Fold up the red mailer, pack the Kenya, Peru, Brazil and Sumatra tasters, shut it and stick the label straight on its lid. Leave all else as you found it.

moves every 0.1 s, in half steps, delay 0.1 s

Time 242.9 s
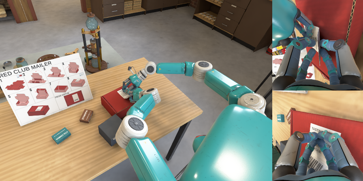C545 R496691441432569477573568487000t500492621i508500624m500504619r491500623e604644440 L508688429455565562583556502016t500515623i515500623m500485623r486500623e506632332

hold
Lr498500501
hold
Lr499500500
Lr501500499
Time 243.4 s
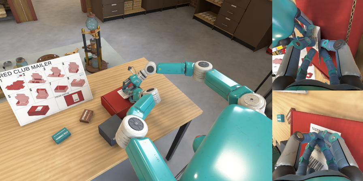C545 R496691441432569477573568487000t500492621i508500624m500504619r491500623e604644440 L508688428455565561583556502016t500515623i515500623m500485623r484500624e506632332

Rr505500498
Lr501500500
hold
hold
hold
hold
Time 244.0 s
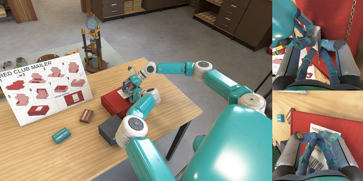C545 R496691441432569477573568487000t500492621i508500624m500504619r491500623e604644440 L508688428455565562583556502016t500515623i515500623m500485623r485500623e506632332

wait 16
Ri494500497m500503501
hold
hold
hold
hold
hold
hold
hold
hold
hold
hold
hold
hold
hold
hold
hold
R502510499 L501498497t500502500i502500500m500498500r498500500
R502512499 L504498494
L507498491
L510498487
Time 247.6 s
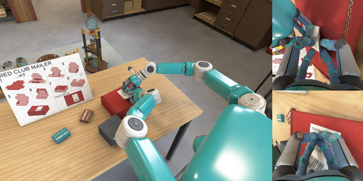C545 R496691441431569477573568487000t500492621i508500623m500504619r491500623e604644440 L509688427455565562583556502019t500516623i517500623m500484623r484500623e505631331

L511498485
L511498485
L507498491
hold
hold
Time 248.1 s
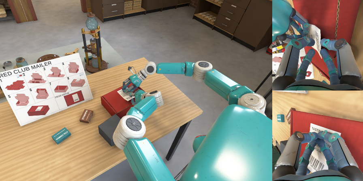C545 R496691441432569477573568487000t500492621i508500623m500504619r491500623e604644440 L511688424455565562583556502020t500517623i517500623m500483623r483500623e503630331

hold
hold
hold
L501500502
hold
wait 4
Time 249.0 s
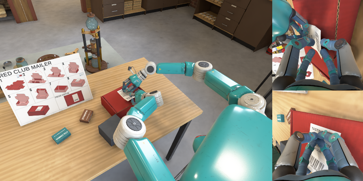C545 R496691441432569477573567487000t500492621i508500623m500504618r492500623e604644440 L511688425455565562583556502020t500517623i517500623m500483623r483500623e504630331

hold
hold
Ri495500497r506500497
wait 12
Ri495500498
hold
hold
hold
L509496490t500507500i507500500m500493500r493500500
L515492479
L518490475
R502508499 L515488473t500503500
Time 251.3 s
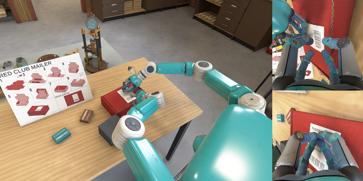C545 R496691441432569477573567487000t500492621i508500623m500504618r492500623e604644440 L514687421455565562583556502032t500523623i522500623m500478623r478500623e502629330

R504492499 L491478461497500497500t500510500i510500500m500490500r490500500
R508476493 L463466446493500492500t500516500i516500500m500483500r483500500
R515476479 L453458437490498491500i515500500
R523488467r505500498 L453456437491498493500t500509500
R523514476i495500498 L453456437491500493500
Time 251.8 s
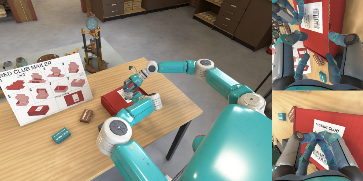C545 R500688437432570477573567487003t500492621i507500623m500508620r493500623e608641442 L506678407458571557586551499063t500539623i538500623m500462623r462500624e489620319

R511530489 L451458438488500492500
R502522495 L449458438488498492500
R501510497t500502500 L452458439490498491500
R502494495 L452458439490500491500
R504478490 L454462443491500493500
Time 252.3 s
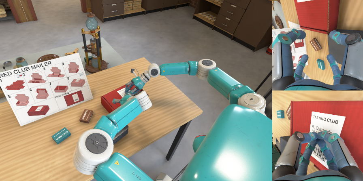C545 R501691436432570477573567487002t500492622i507500623m500507620r492500623e609642442 L492667389465579550590544494066t500540623i539500623m500460623r460500624e477610300

R513476480t500502499 L473474465494498496500
R522488474 L495490487
R518512480
R509530490e503506501 L500498500500500500500
R502522495m500499500e502510499
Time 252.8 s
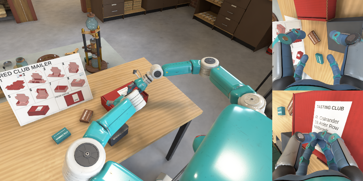C545 R504691431432569477573567487001t500492622i507500623m500506619r493500623e612640443 L489664385466581548591542494066t500540623i539500623m500460623r460500624e475609295

R504506499e500506500
R503492497e504496500
R505476491e505484502
R515474479e515480505
R523490471e519488505
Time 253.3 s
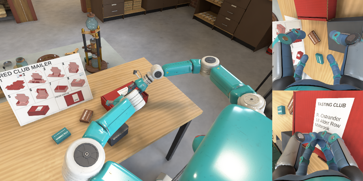C545 R506689429432570477573567487002t500492622i507500623m500507620r493500623e614637444 L489664385466581548591542494066t500540623i539500623m500460623r460500624e475608295

R516512481i495500497r505500497e510498503
R507528491
R503522497
R504504499
R500484500
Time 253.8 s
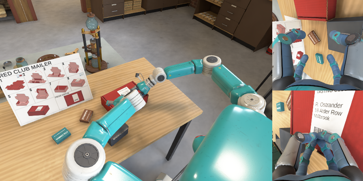C545 R508692426432569478573567487000t500492622i507500623m500506619r492500623e615637444 L489664385466581548591542494066t500540623i539500623m500460623r460500624e475609295

R502462506
R515444526
R528448543
R522468532m500499500
hold
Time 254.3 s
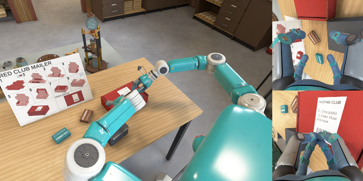C545 R512682433432570477573567487002t500492622i507500623m500508620r493500623e620633445 L489664385466581548591542494066t500540623i539500623m500460623r460500624e475609295

hold
hold
Rr505500498
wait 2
Rm500498499 L503496497
hold
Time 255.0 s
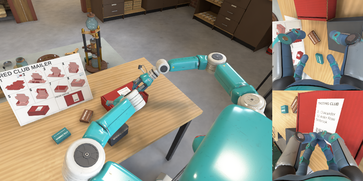C545 R512681433432570477573567487003t500492622i507500623m500508621r493500623e620633445 L489664385466581548591542494066t500540623i539500623m500460623r460500624e475609295

Rr505500497
hold
hold
hold
Ri494500497m500497499
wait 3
R504494500m500497499
R525482507500506500500t500499500i498500499m500500501r502500499
R546470514499510498500t500490501i509500500m500510502r491500500 L502498499
R556464516500512496500t500483501i520500501m500520502r481500501
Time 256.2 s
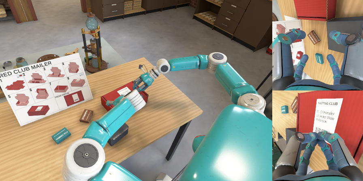C545 R515679435431570479573567485004t500491622i507500623m500508621r492500623e626630446 L489664385466581548591542494066t500540623i539500623m500460623r460500624e475608295

R554462517500514496500t500481501i522500500m500521501r479500500
R553462515501514497500i517500500m500515500
R554464517501514497500i508500500m500507500
R556464516500512496500t500498500r497500500
R554464517500512496500
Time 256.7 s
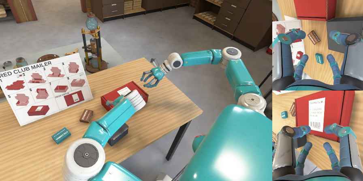C545 R530670440432572489572564475044t500471623i528500623m500529623r472500623e640621445 L489664385466581548591542494066t500540623i539500623m500460623r460500624e475609295

R553464515501514497500
R551466514501512497500
R532478509501508497500t500501500i499500500m500499501
hold
Rm500499500
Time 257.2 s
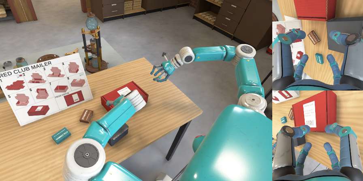C545 R541663444433574496571563469044t500472623i528500623m500529623r472500623e650617443 L489664384466581548591542494066t500540623i539500623m500460623r460500624e475609295

R502498499
hold
hold
hold
hold
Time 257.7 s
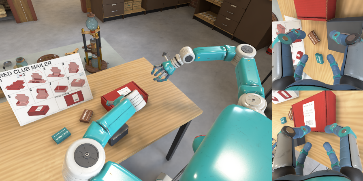C545 R542663444433574496571563469042t500472623i528500623m500528623r472500623e650617443 L489664385466581548591542494066t500540623i539500623m500460623r460500624e475609295

hold
hold
hold
hold
hold
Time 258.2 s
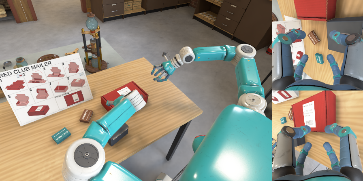C545 R541663444433574496571563469042t500472623i528500623m500528623r472500623e650617443 L489664385466581548591542494066t500540623i539500623m500460623r460500624e475609295

hold
hold
hold
hold
hold
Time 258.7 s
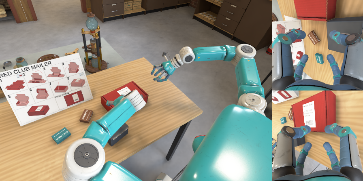C545 R541663444433574496571563469042t500472623i528500623m500528623r472500623e650617443 L489664385466581548591542494066t500540623i539500623m500460623r460500624e475609295

done
